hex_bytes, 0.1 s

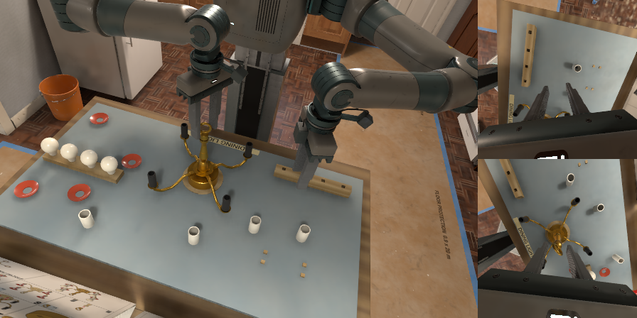R -30 547 604, 0 100 0, -69 0 -72, 48. L 211 586 502, 0 100 0, 5 0 -100, 44. Base. Camera 757, 8 73 68, 99 -10 0

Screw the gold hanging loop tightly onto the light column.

800800800800800800A01800800800800800800A72800800800
